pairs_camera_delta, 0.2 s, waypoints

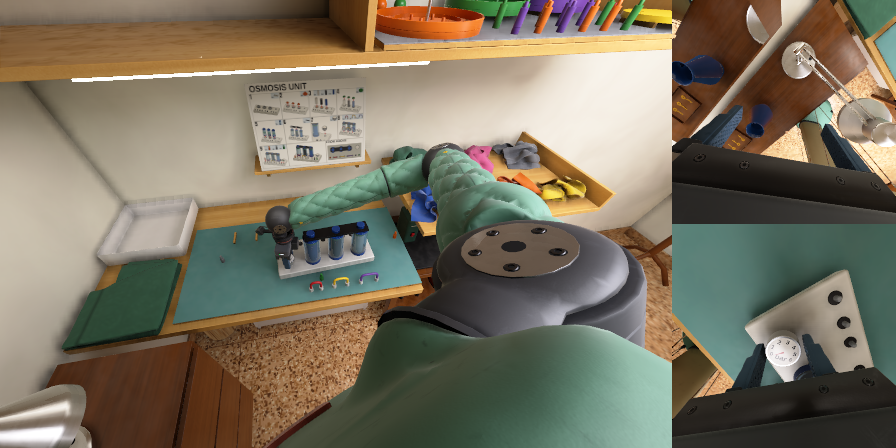R -174 130 934, 0 69 73, 4 -73 68, 51. L -643 306 156, 0 69 73, 73 -49 47, 110. Base. Head -43 46. Camera 840, 1 -69 -73

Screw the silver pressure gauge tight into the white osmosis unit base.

R: position x=+0 y=+1 z=-1 rotation rx=+0.1 ry=-19.2 rz=-20.4 | L: position x=+0 y=+0 z=+0 | base forward=+0 left=+0 turn_left=+0.0 | head pan=+0.1 tilt=+0.0
